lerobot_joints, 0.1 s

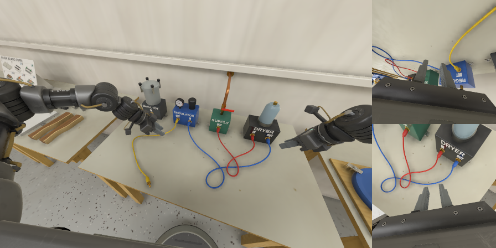R joints 120 68 -112 128 -65 1 -63, 473 -353 1031, 36 24 -90, 56 -83 0, 26. L joints 99 47 -108 112 -42 2 -91, 547 184 963, 24 -52 -82, 91 42 1, 31. Torso joints 731. Base. Camera 132 9 1431, 71 8 -70, 11 -99 0
{"right_j1.pos": 119.8, "right_j2.pos": 68.3, "right_j3.pos": -111.9, "right_j4.pos": 128.3, "right_j5.pos": -65.1, "right_j6.pos": 1.0, "right_j7.pos": -63.3, "right_grip.pos": 23, "left_j1.pos": 98.8, "left_j2.pos": 47.4, "left_j3.pos": -108.1, "left_j4.pos": 111.7, "left_j5.pos": -42.2, "left_j6.pos": 1.9, "left_j7.pos": -91.0, "left_grip.pos": 28, "t1.pos": 731.3, "forward.pos": 0.0, "left.pos": 0.0, "turn_left.pos": 0.0}

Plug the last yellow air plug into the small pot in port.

{"right_j1.pos": 119.6, "right_j2.pos": 68.3, "right_j3.pos": -112.0, "right_j4.pos": 128.2, "right_j5.pos": -64.9, "right_j6.pos": 0.7, "right_j7.pos": -63.5, "right_grip.pos": 23, "left_j1.pos": 99.8, "left_j2.pos": 50.1, "left_j3.pos": -110.4, "left_j4.pos": 110.7, "left_j5.pos": -43.4, "left_j6.pos": 16.2, "left_j7.pos": -111.0, "left_grip.pos": 28, "t1.pos": 732.8, "forward.pos": -0.1, "left.pos": 0.0, "turn_left.pos": 0.0}
